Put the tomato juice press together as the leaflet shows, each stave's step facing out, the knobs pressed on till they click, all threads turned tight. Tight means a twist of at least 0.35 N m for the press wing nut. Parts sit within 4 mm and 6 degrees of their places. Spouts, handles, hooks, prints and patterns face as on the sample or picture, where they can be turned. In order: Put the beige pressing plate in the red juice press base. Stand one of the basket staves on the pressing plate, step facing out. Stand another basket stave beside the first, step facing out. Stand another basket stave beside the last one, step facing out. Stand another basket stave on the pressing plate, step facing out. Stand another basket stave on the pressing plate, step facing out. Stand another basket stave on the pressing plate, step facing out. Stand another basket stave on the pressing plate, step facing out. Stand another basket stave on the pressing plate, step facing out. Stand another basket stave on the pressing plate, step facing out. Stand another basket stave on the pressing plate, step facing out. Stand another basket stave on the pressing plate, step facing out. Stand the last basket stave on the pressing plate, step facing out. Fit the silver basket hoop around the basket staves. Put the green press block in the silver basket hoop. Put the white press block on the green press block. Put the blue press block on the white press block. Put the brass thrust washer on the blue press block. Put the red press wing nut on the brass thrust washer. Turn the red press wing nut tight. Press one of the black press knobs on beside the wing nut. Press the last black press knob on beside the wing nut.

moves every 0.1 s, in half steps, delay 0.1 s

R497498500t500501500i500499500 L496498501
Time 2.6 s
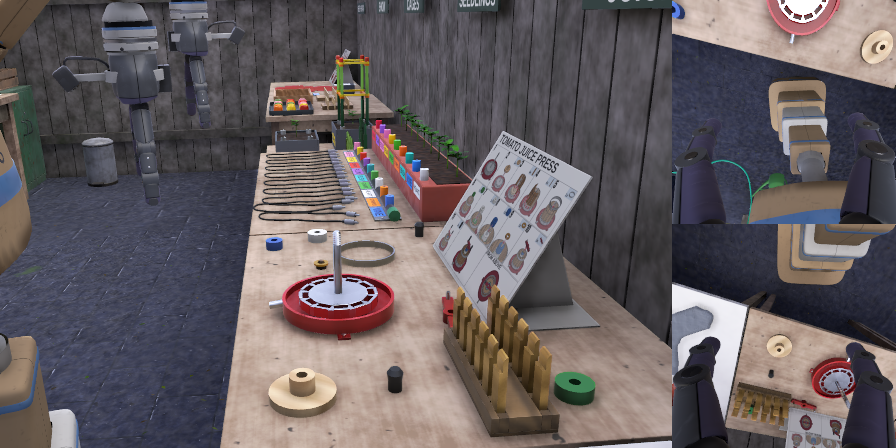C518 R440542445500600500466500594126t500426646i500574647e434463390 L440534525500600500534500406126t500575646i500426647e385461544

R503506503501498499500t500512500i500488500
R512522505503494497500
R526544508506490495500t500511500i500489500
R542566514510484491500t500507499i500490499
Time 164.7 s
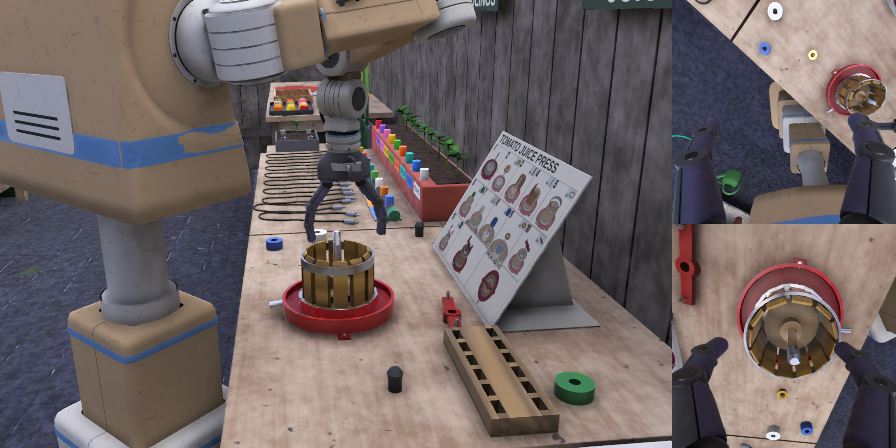C518 R502587525500600501401500483109t500434646i500559647e534492493 L458524590500600500576500435126t500575646i500426647e401448580

R571510436500548500500t500508500i500489500
R580518428500554500500t500507500i500489500
R583520425497558500500t500507500i500490500e527516398
R586520422497560500500t500508500i500495500e518510395
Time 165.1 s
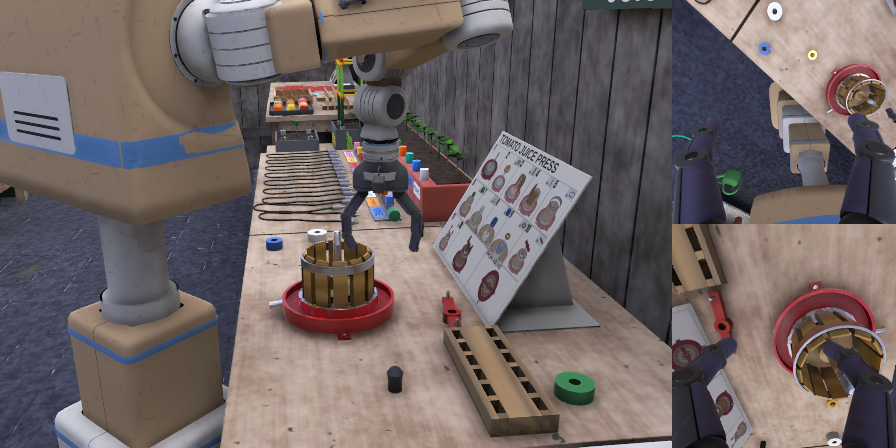C518 R518590511500600501402499521086t500444646i500547647e542494473 L458524590500600500576500435126t500575646i500426647e401448580

R586518422499560499500t500508500i500496500
R583518428500558497500t500509500
R585520424499560499500t500498500i500497500
R585520424500558500500t500503500i500488499
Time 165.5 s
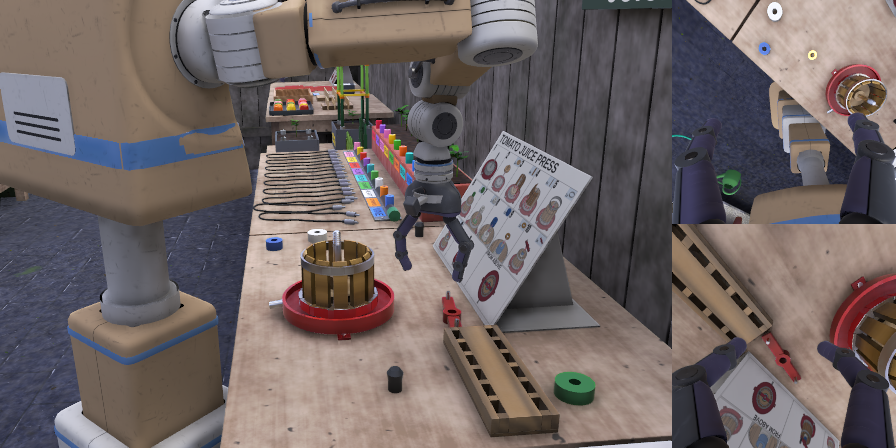C518 R537595494499600500421499562072t500454646i500543647e544498450 L458523590500600500576500435126t500575646i500426647e401448580

R583520425499558499500i500499500
R583520425499558499500
R586518425500560497500t500501500i500503500
R586518425500560497500t500502500i500503500
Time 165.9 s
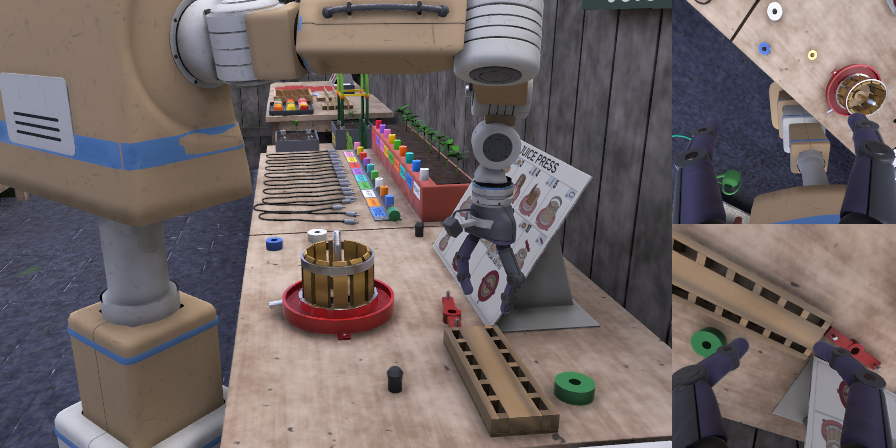C518 R556600477499600500456499590067t500456646i500540647e541502435 L458524590500600500576500435126t500575646i500426647e401448580

R583518428499556499500t500502500
R576518432499554499500
R568520438500550497500
R551528455500540497500
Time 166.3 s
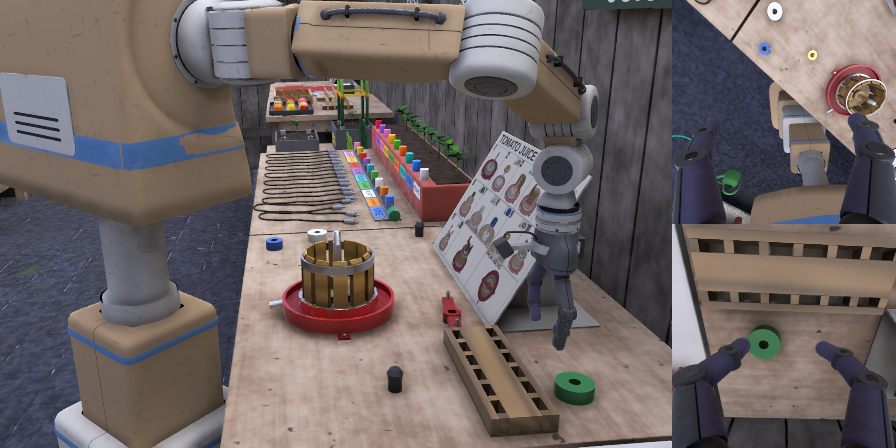C518 R574605462499600501497499600067t500457646i500541647e540505431 L458524590500600500576500435126t500575646i500426647e401448580

R536536468499534499500
R518538484499520499500
R506534495500508497500
R500520497
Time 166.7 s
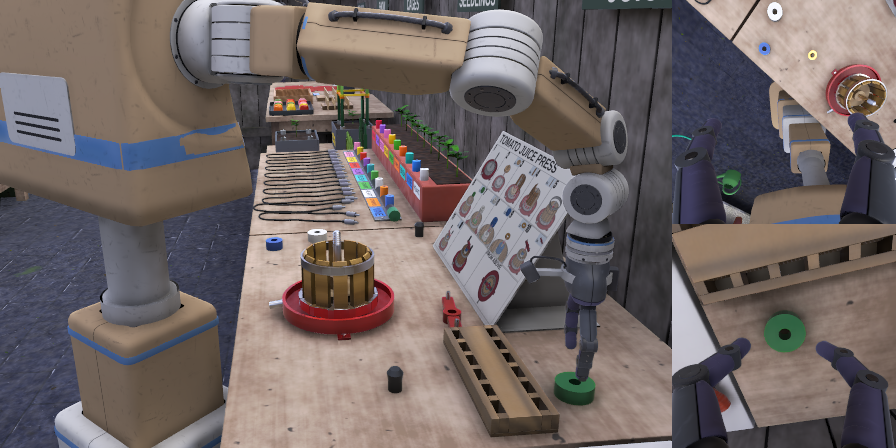C518 R581613455499600501517500598067t500457646i500541647e541509436 L458524590500600500576500435126t500575646i500426647e401448580

hold
hold
hold
hold
hold
